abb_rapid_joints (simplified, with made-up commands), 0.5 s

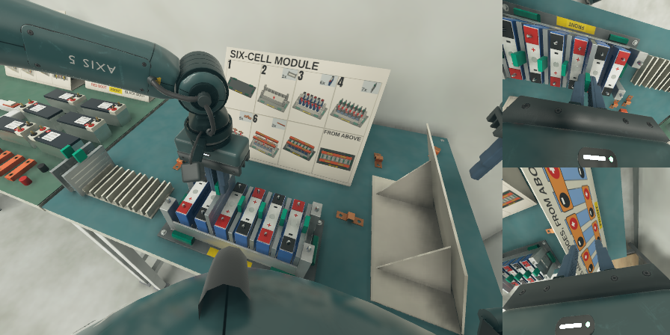R joints 97 93 -75 124 -78 108 -117, 302 -401 232, 0 0 -100, -49 -87 0, 33. L joints 117 18 -116 109 -70 67 56, 383 33 149, 1 0 -100, 43 90 0, 8. Torso joints 405. Base. Head -5 47. Camera 109 -7 492, 68 -6 -73, -8 -100 0
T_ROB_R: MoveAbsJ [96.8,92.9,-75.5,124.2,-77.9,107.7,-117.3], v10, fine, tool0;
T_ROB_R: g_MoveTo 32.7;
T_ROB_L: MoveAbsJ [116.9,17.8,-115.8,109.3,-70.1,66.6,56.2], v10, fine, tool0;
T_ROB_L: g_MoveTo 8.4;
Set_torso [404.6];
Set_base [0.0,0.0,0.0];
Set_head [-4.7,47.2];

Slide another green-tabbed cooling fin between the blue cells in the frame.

T_ROB_L: MoveAbsJ [114.1,16.1,-119.3,109.4,-73.8,62.5,57.9], v80, fine, tool0;
T_ROB_L: g_MoveTo 0.4;
Set_base [-0.1,0.0,0.0];
